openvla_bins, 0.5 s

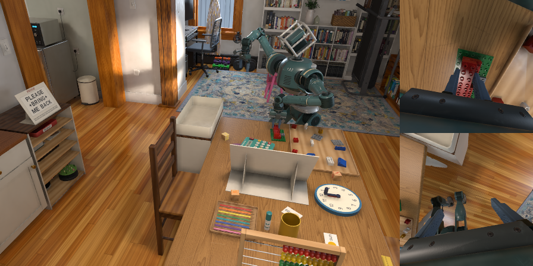R 356 -523 2376, -1 87 49, -34 -47 82, 110. L 536 -48 2069, 0 87 49, 99 8 -14, 30. Base. Camera 1768, 1 -87 -49

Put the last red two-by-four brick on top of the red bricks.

128 128 128 128 128 128 255 128 136 132 128 128 128 47 128 128 128
